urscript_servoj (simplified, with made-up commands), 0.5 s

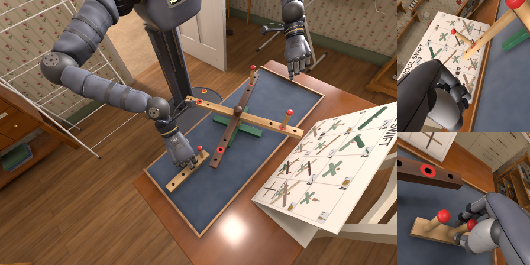R joints 67 67 -89 97 40 -47 66, 576 -394 72, 4 -1 -100, 97 -22 5, 8, tips 15 33 124, 24 56 126, 6 55 126, -10 41 59, -21 40 54. L joints 73 44 -90 96 52 -26 12, 629 100 141, 38 -8 -92, -55 78 -30, 0, tips 21 -44 80, 18 -48 124, 6 -44 75, -10 -40 67, -22 -39 60. Torso joints 676. Base. Camera 835 -472 659, -47 26 -85, 66 73 -14
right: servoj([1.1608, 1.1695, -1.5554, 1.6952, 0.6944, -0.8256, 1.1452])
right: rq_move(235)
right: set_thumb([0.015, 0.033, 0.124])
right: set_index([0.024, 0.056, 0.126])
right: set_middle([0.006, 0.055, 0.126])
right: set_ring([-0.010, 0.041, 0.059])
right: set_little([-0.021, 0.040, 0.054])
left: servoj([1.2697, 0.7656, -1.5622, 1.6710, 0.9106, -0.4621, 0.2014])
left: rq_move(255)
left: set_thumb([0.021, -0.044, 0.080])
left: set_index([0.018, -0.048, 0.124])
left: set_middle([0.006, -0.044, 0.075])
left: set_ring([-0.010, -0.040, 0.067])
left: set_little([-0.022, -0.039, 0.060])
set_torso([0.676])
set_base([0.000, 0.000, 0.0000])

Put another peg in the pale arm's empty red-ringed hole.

right: servoj([1.2068, 1.3027, -1.5074, 1.9157, 0.6529, -0.8043, 1.0384])
right: rq_move(255)
right: set_thumb([0.016, 0.040, 0.123])
right: set_index([0.023, 0.052, 0.124])
right: set_middle([0.006, 0.052, 0.124])
right: set_ring([-0.011, 0.042, 0.058])
right: set_little([-0.021, 0.041, 0.053])
left: servoj([1.2695, 0.7663, -1.5617, 1.6724, 0.9094, -0.4626, 0.2023])
left: set_index([0.017, -0.047, 0.124])
left: set_middle([0.006, -0.043, 0.075])
left: set_ring([-0.010, -0.040, 0.066])
set_base([0.000, 0.000, -0.0001])
